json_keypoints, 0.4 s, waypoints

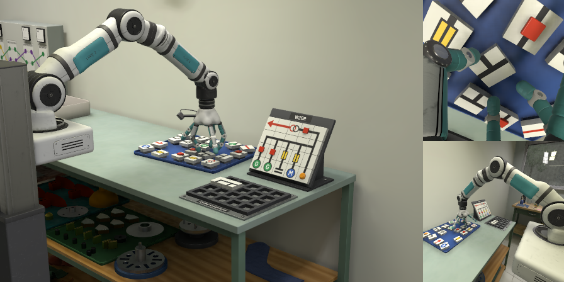R 712 -38 913, 0 0 -100, 98 -20 0, 61, tips 0 -38 147, 113 -37 129, 23 31 147, -22 31 147, -113 -36 129. Base. Camera -882 -1652 1574, 68 68 -27, 70 -71 -1
{"arm": {"points": [711.9, -37.2, 1033.1, 672.1, -29.3, 913.2, 751.1, -45.8, 913.0], "thumb": [0.0, -38.2, 146.7], "index": [112.6, -36.6, 129.1], "middle": [22.9, 31.1, 146.9], "ring": [-22.4, 31.1, 146.8], "little": [-112.9, -36.5, 129.0]}, "base": [0.0, 0.0, 0.000]}

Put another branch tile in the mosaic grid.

{"arm": {"points": [712.5, -39.2, 1008.4, 673.3, -30.2, 888.3, 752.4, -47.5, 888.5], "thumb": [0.0, -38.1, 146.7], "index": [112.5, -36.7, 129.1], "middle": [22.7, 31.5, 146.8], "ring": [-22.8, 31.6, 146.7], "little": [-112.4, -36.3, 129.4]}, "base": [0.2, -0.1, 0.000]}
